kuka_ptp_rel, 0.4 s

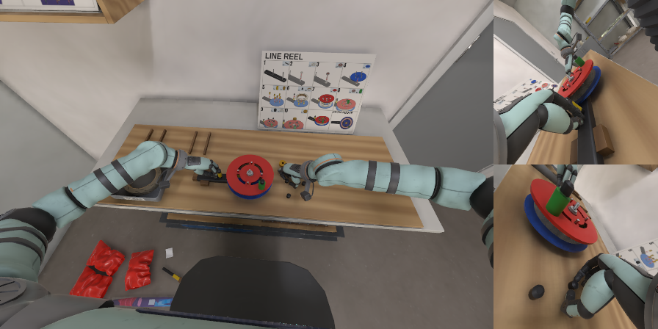R joints 61 54 -81 107 52 -44 51, 453 -107 13, 0 0 -100, 70 71 0, 10, tips 14 22 90, 15 53 91, 5 36 62. L joints 29 54 -38 100 112 -53 -42, 442 160 39, 8 -28 -96, -25 92 -29, 0, tips 13 -43 102, 18 -47 106, 3 -41 103. Torso joints 253. Base. Camera 123 6 588, 56 6 -83, 8 -100 -1

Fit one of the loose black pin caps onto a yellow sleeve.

R: GRIP(1.5)
R: SET_thumb({thumb_x 0.0, thumb_y 4.8, thumb_z 0.1})
R: SET_index({index_x 1.0, index_y -6.0, index_z 0.2})
L: GRIP(0.1)
